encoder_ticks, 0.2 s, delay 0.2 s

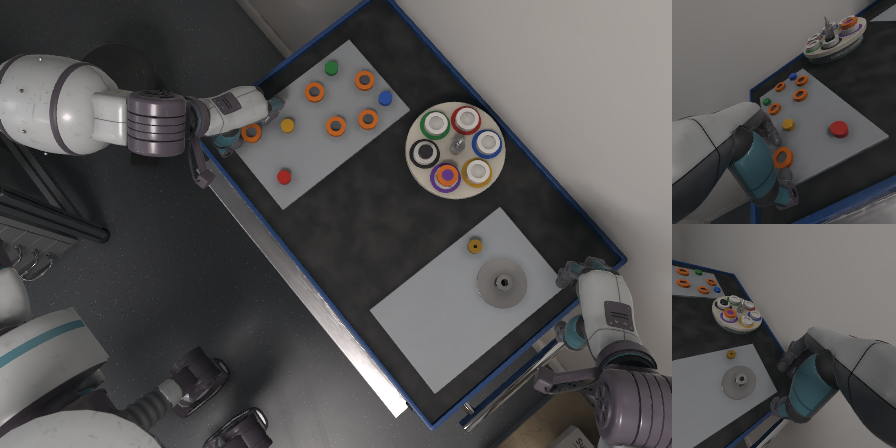R joints 144 57 -92 102 97 -65 12, 770 -225 155, 1 0 -100, 82 57 1, 46, tips 21 25 153, 34 92 155, 9 91 155. L joints 95 83 -52 137 65 -77 55, 584 340 9, 1 0 -100, -100 -2 -1, 27, tips 24 -25 133, 25 -91 135, 9 -54 93. Torso joints 332. Base. Camera 486 -25 1042, 10 13 -99, 77 -63 0
3684,2699,1001,3206,3147,1305,2181,46,21,25,153,34,92,155,9,91,155,3132,2997,1460,3604,2786,1176,2670,27,24,-25,133,25,-91,135,9,-54,93,332,0,0,2048

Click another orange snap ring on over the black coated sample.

3684,2699,1000,3207,3147,1305,2181,47,21,24,153,34,92,155,9,91,155,3131,2999,1460,3604,2786,1177,2670,18,24,-32,133,26,-84,135,9,-55,92,332,0,0,2048
